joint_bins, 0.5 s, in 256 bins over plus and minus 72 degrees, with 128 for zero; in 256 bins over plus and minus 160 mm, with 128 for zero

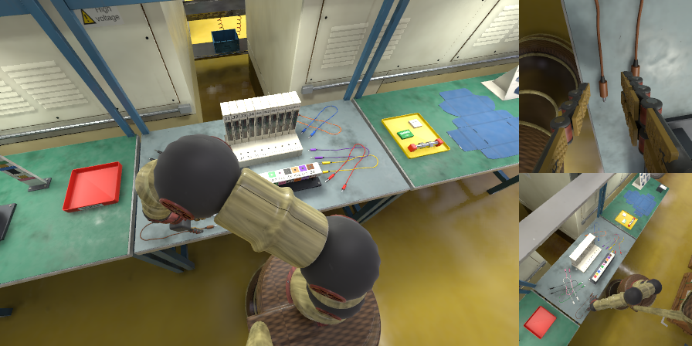R joints -53 16 40 94 -19 37 164, 364 354 70, 9 -21 -97, 99 -7 10, 39. Torso joints 252. Base. Camera 42 182 927, 50 -12 -86, -23 -97 0

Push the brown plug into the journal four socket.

129 129 129 128 128 126 127 41 128 128 128 128
